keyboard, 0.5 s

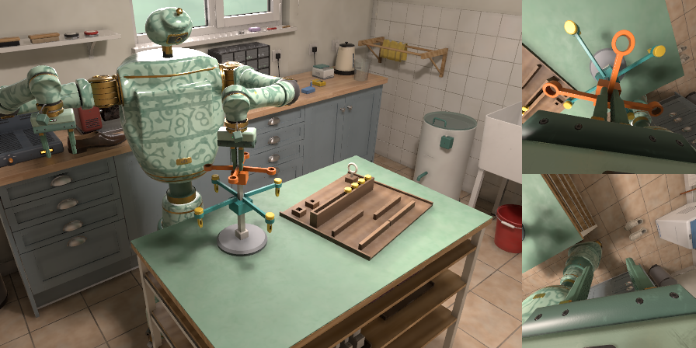R -600 535 1174, -1 100 1, -93 0 -38, 60. L -77 602 1200, 0 100 -1, -99 0 14, 7. Base. Camera 904, 0 47 88, 100 1 0

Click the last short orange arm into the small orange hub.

L> f16 z17
